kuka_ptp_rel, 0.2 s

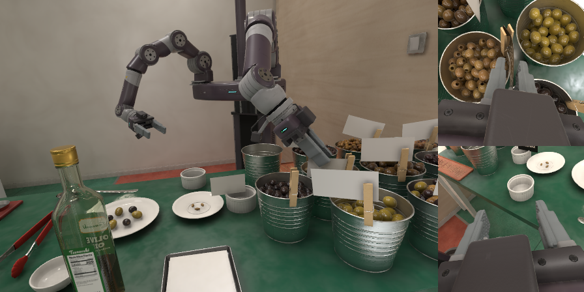R joints 17 51 48 57 -112 -78 24, 467 -100 168, 2 94 -34, 100 -3 -1, 68. L joints 25 73 0 58 128 -56 -79, 510 555 179, -20 63 -75, 98 10 -17, 18. Torso joints 765. Camera 1052 690 376, -75 -60 -29, -61 79 -7

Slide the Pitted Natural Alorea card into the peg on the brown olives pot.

L: PTP_REL {A1 -0.06, A2 2.13, A3 -0.57, A4 -2.38, A5 0.68, A6 -1.43, A7 1.02}
